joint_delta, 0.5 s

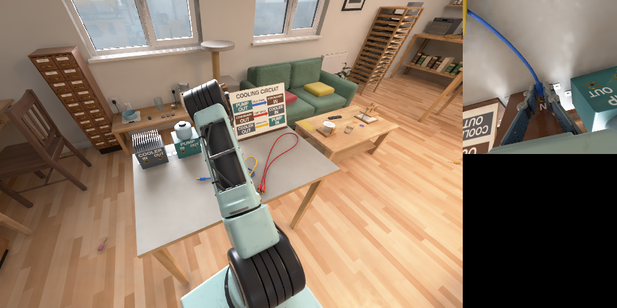R joints 8 57 -24 73 36 41 -36, 680 -233 64, 29 -4 -96, 14 99 0, 16. Torso joints 363. Base. Camera -10 93 704, 62 -38 -69, -52 -85 0

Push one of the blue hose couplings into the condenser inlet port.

R501514497472497511512484
